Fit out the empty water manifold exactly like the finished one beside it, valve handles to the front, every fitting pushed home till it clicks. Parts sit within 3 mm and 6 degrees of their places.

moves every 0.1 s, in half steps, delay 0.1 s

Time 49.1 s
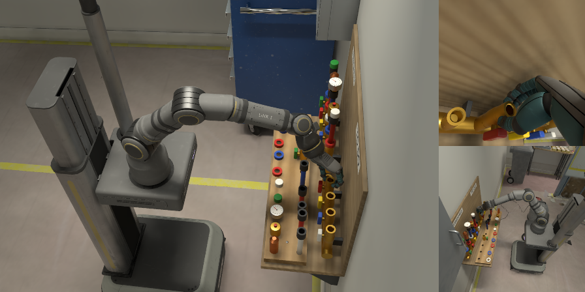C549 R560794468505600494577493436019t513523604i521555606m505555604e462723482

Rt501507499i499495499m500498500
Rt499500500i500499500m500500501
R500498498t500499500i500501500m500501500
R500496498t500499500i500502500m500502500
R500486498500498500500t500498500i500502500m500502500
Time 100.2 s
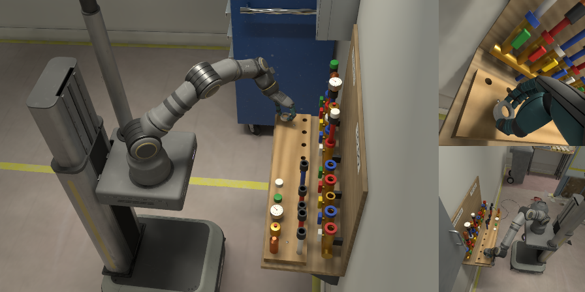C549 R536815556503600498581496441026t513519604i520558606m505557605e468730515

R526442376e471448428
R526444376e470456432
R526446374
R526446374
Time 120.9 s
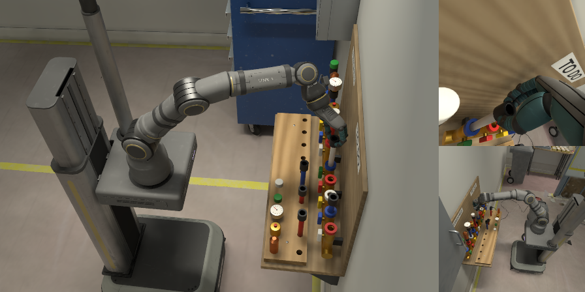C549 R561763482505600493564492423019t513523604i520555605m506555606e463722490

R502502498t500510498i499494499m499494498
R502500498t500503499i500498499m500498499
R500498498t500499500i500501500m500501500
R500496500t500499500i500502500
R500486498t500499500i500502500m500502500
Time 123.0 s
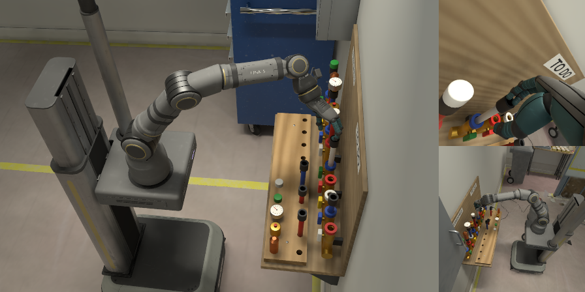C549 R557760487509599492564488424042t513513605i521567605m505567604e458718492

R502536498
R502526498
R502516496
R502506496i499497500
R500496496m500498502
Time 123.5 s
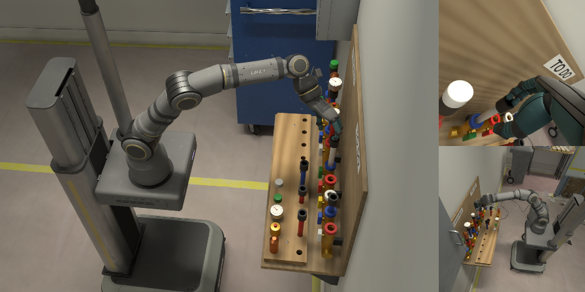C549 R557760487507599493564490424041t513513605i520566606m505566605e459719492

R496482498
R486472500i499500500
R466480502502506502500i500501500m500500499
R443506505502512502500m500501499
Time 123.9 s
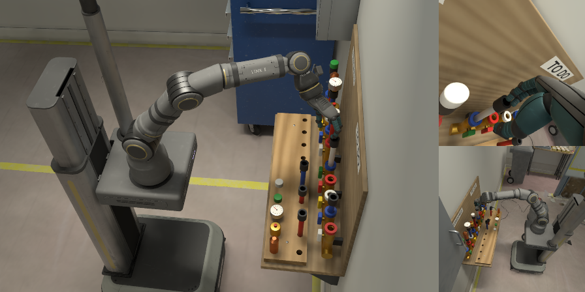C549 R555756487505600494563492423039t513513605i519565605m505565607e457718492

R437550504502514500500i501501500m500501499
R443588505500512500500
R459614503500508500500
R474626501e503502494
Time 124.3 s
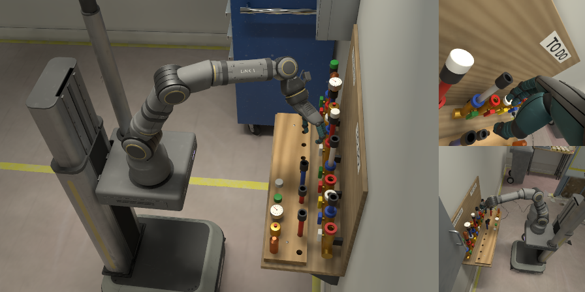C549 R545769488505600494557492419040t513513605i520566605m505566606e450713493

R484626500e517510490
R490620499
R494598499
R498572500
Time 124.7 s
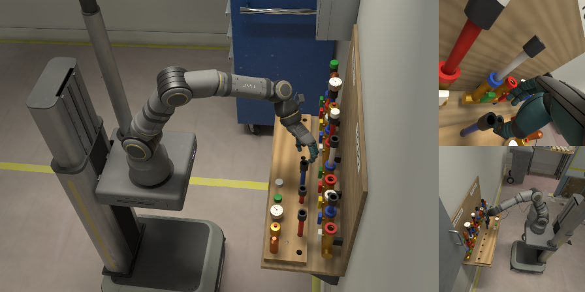C549 R543790488504600494557493418040t513513605i520566605m505566606e454715492

R500540500
R500518500
hold
R500500498
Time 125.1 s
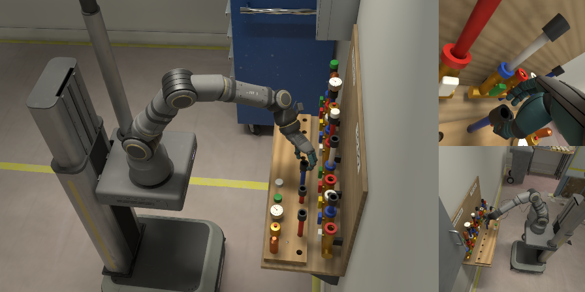C549 R543795488504600494557493418040t513513605i520566605m505566606e455716492

hold
R500502498t500503500i500497500m500497500
R500510500t500505500i500495500m500494500
R500518500t500505500i500495500
R500518500t500505500i500494500m500494500
R500514498t500505500i500494500m500494500
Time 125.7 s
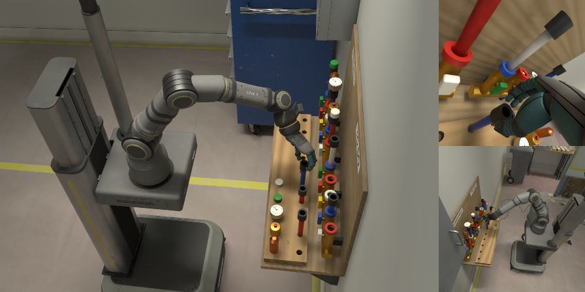C549 R543797488504600494557493418031t513517605i520561605m505561606e456717492

Ri500494500m500494500
Rt500505500i500494500m500494500
R500500500t500505500i500494500m500494500
Rt500502499i500499499m500499499
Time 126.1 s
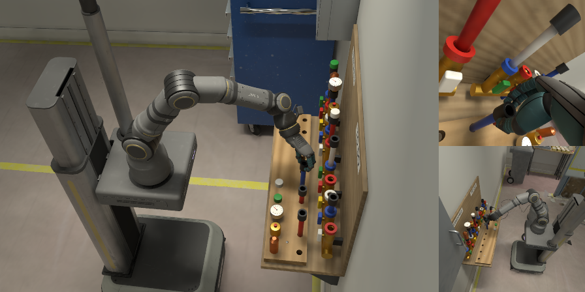C549 R543798488504600494557493418022t513520605i520555606m505554606e457717492

Rt500507498i499497499m500497498
Rt501513496i499496498m500495497
Rt501515496i499494498m500493497
R500496498i499493498
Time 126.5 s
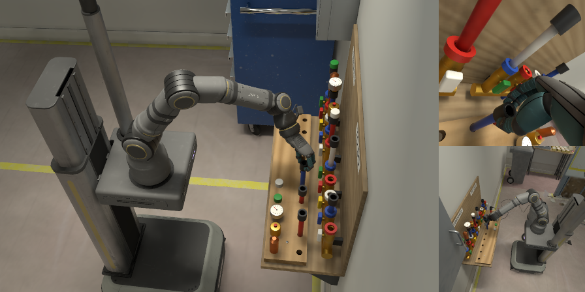C549 R543798488504600494557493418020t513521604i520554605m506554605e457717492

R500480498
R500460498t500510498i499496499m499495498
R500436498
R502416496
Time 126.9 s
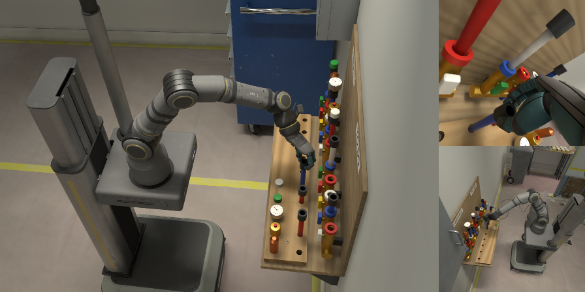C549 R543794488504600494557493418019t513522604i520554605m505554605e455716492

R506396487t501510498
R509382477
R515380462
R523384448
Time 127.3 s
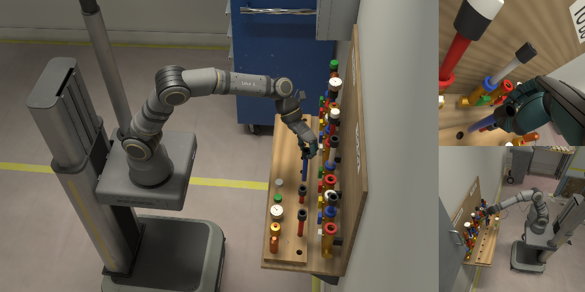C549 R544776486505600494557493418019t513521604i520554605m505554605e450713492

R529394431
R534406418t501512497i499495499m500494498
R540420404t501514497i499494499m500493498
R543436399t501514496
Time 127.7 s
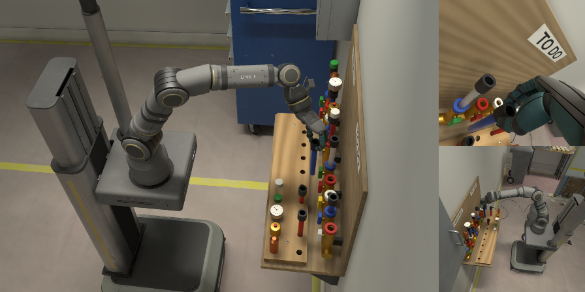C549 R549758474504600494557493418019t513522604i520554605m505554605e453715489

R543458399i499493498
R537480410
R526506435m500492497
R515522462e515518480
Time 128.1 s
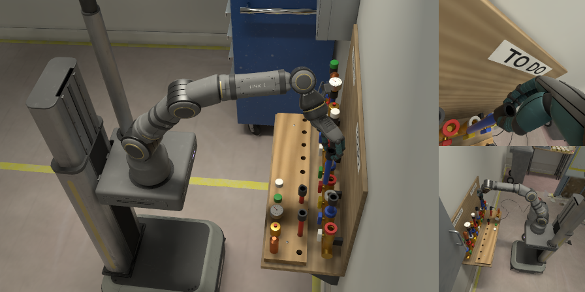C549 R556751457504600495557493418019t513522604i520553605m505554606e461722484

R508522483t500510498i500496499m500495498
hold
hold
hold
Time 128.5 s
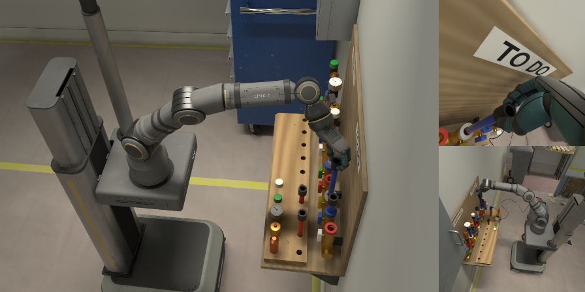C549 R558754454504600494557493418019t513521605i520553605m505554606e462723482

hold
R498502500
R500504500502500500500
R500510498
R500518498
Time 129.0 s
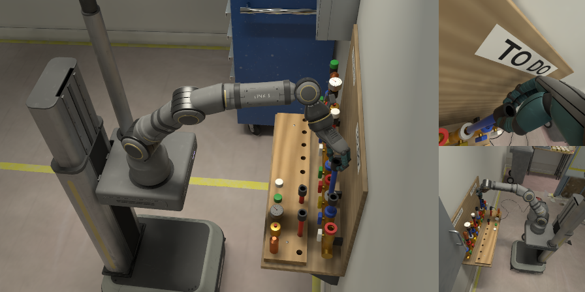C549 R558755454504600495557493418019t512521605i521553605m505554606e461723482

R498528498
R498534500
R500534500t502510498
R500532500
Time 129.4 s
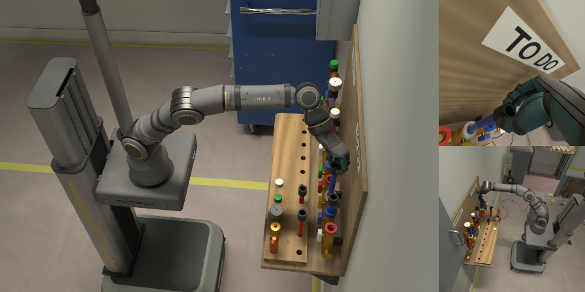C549 R558760454504600495557493418019t512521605i521553605m505554606e460722482

hold
R498510498
hold
hold
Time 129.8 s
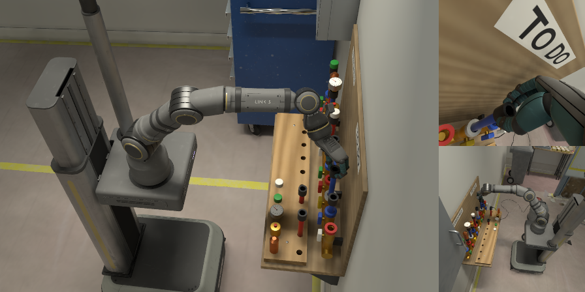C549 R558763454504600495557493418019t513521605i521553605m505554605e460722481

Rt501512497i499495498m500494498
Rt501509498i499496499m500495499
R502502500t500503500i500499500m500498500
R502500500t500499500i500501500m500501500
R502498500t500499500i500501500m500501500
R500496500t500498500i500502500m500502500
R500486500t500498500i500503500m500503500
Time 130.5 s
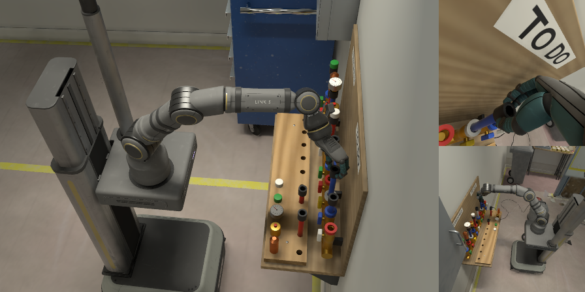C549 R558763454504600495557493418022t513520605i521555606m506555606e460722482

R498476500t500494500i500507500m500507500
R495470505t500492500i500510500m500510500
R490470513t500495500
R485478522498500500500i499505500
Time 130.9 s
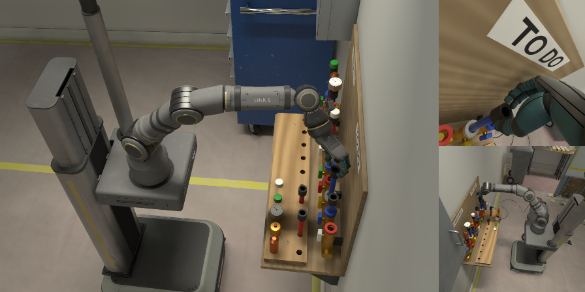C549 R557759454504600495557493418036t513514605i521563606m506563606e460722482

R480490528m500501499
R483502524
R488512515
R493522507
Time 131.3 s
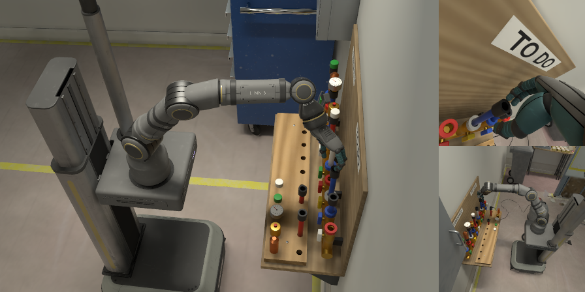C549 R554757459505600494557492418040t513513605i520566606m506565605e457718484

R498528502
R498532502
R498540500
R500542500i500499500
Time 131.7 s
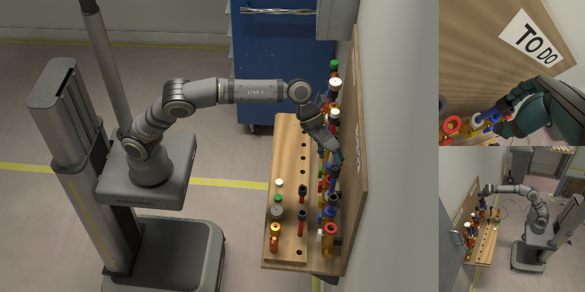C549 R554759460506600493557490418041t513513605i520567605m506566604e455717485

hold
Rm499499501
Ri500497501m499498502
hold
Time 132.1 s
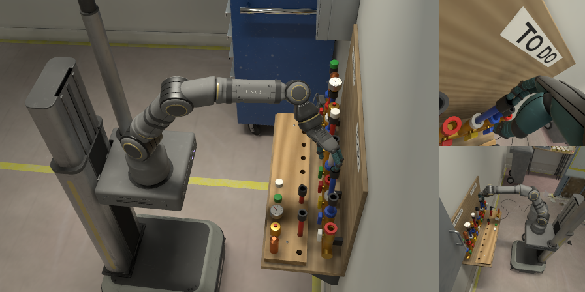C549 R554760460508599491557488419042t513513605i520567605m506567604e455717485

R502534498
R502526498
R502516498m499499502
R502506496i501497500
R502496498
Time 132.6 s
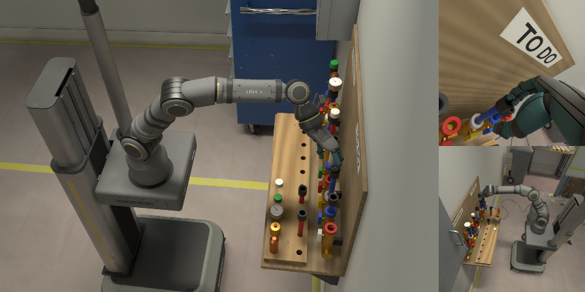C549 R554760460507599492557489418041t513513605i520566606m505566605e455718485

R498482502m500500502
R491472509i500500499
R472482527502496502500i499502500m501500500
R456508545502492500500m500500499
